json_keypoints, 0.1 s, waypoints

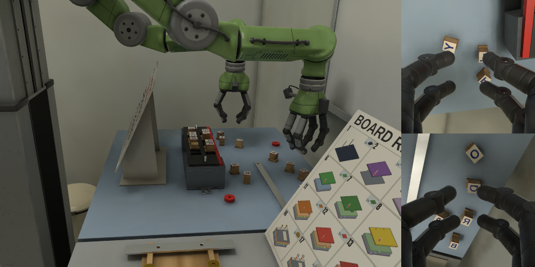R 617 -114 99, 0 -1 -100, 92 39 0, 21, tips 18 -19 146, 18 17 146, -18 18 145, -18 -17 146. L 473 122 104, 0 6 -100, -98 19 1, 28, tips 19 22 147, 18 -22 147, -18 -22 146, -18 22 146. Base. Camera 259 -884 434, 11 93 -36, 99 -11 2
{"right": {"points": [617.0, -112.9, 219.3, 598.5, -121.8, 99.3, 635.8, -105.8, 99.3], "thumb": [18.4, -19.3, 146.0], "index": [18.4, 17.2, 145.8], "middle": [-18.4, 17.7, 145.4], "ring": [-18.4, -17.2, 145.6]}, "left": {"points": [473.5, 114.6, 224.1, 449.6, 126.5, 104.6, 497.1, 117.4, 104.0], "thumb": [18.7, 22.3, 146.9], "index": [18.4, -22.1, 146.9], "middle": [-18.4, -21.9, 146.3], "ring": [-18.4, 21.7, 146.5]}, "base": [0.0, 0.0, 0.000]}

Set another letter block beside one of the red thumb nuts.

{"right": {"points": [617.7, -115.4, 210.1, 603.7, -127.5, 90.1, 632.2, -104.7, 90.0], "thumb": [18.4, -18.7, 145.6], "index": [18.4, 16.4, 145.2], "middle": [-18.4, 17.0, 144.8], "ring": [-18.4, -16.4, 145.0]}, "left": {"points": [484.5, 125.2, 211.7, 456.4, 118.5, 92.7, 503.0, 104.1, 92.5], "thumb": [18.7, 22.5, 146.8], "index": [18.4, -22.4, 146.9], "middle": [-18.4, -22.0, 146.3], "ring": [-18.4, 21.7, 146.4]}, "base": [0.4, 0.1, 0.000]}
